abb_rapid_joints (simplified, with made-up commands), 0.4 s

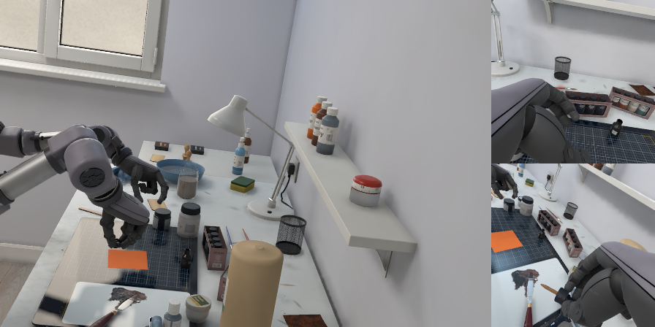R joints 15 15 113 43 -96 -15, 497 -234 225, -10 17 -98, 81 58 1, 9, tips 15 35 124, 22 61 125, 5 56 125, -12 43 56, -28 40 51. L joints 0 12 103 33 -50 32, 538 245 139, 26 -65 -72, -94 -34 -3, 42, tips 15 -18 125, 23 -76 125, 5 -76 125, -11 -40 66, -27 -37 60. Torso joints 700. Base. Camera 585 -1392 767, 12 95 -29, 99 -8 15
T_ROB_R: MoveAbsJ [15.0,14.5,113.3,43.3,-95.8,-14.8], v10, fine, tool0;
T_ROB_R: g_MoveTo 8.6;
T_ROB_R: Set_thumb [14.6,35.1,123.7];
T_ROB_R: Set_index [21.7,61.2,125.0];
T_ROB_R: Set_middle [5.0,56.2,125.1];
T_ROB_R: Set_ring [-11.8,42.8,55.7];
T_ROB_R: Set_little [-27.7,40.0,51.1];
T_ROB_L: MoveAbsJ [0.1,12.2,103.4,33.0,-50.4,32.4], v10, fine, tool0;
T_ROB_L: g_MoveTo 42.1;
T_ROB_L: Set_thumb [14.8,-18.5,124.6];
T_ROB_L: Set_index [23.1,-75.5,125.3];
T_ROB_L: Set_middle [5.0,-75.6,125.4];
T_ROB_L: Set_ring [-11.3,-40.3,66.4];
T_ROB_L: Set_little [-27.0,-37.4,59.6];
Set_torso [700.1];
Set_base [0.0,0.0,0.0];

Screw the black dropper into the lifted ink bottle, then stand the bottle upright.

T_ROB_R: MoveAbsJ [24.8,6.8,112.9,34.5,-106.2,-30.5], v200, fine, tool0;
T_ROB_R: g_MoveTo 0.0;
T_ROB_R: Set_thumb [16.7,45.4,120.7];
T_ROB_R: Set_index [20.7,52.4,122.1];
T_ROB_R: Set_middle [5.0,55.1,124.7];
T_ROB_R: Set_ring [-11.6,42.1,56.2];
T_ROB_R: Set_little [-27.3,39.2,51.6];
T_ROB_L: MoveAbsJ [9.2,1.9,85.6,33.3,-39.8,27.9], v300, fine, tool0;
T_ROB_L: g_MoveTo 42.3;
T_ROB_L: Set_thumb [14.7,-18.7,124.7];
T_ROB_L: Set_index [22.8,-75.5,125.6];
T_ROB_L: Set_middle [5.0,-75.0,125.8];
T_ROB_L: Set_ring [-11.3,-40.3,66.5];
T_ROB_L: Set_little [-27.0,-37.4,59.8];
